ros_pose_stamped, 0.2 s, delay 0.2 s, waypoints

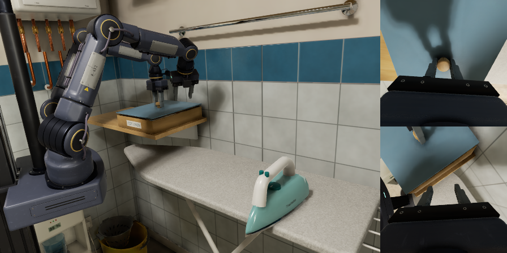R 557 -11 1161, 9 49 -87, 98 -18 0, 54. L 521 197 1102, 0 0 -100, 33 -94 0, 31. Base. Camera 43 -1079 1354, 43 86 -27, 88 -47 -8
right_pose: {position: {x: 0.5566, y: -0.0108, z: 1.1610}, orientation: {x: -0.744, y: -0.617, z: -0.198, w: 0.165}}
right_gripper: {position: 0.0545}
left_pose: {position: {x: 0.5211, y: 0.1970, z: 1.1020}, orientation: {x: 0.986, y: 0.169, z: -0.001, w: 0.002}}
left_gripper: {position: 0.0311}
base: {forward: 0.0000, left: 0.0000, turn_left: 0.000}

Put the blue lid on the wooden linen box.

right_pose: {position: {x: 0.5565, y: -0.0107, z: 1.1611}, orientation: {x: -0.740, y: -0.621, z: -0.198, w: 0.166}}
left_pose: {position: {x: 0.5206, y: 0.1975, z: 1.0906}, orientation: {x: 0.986, y: 0.168, z: 0.004, w: 0.001}}
left_gripper: {position: 0.0005}
base: {forward: -0.0001, left: 0.0005, turn_left: 0.000}
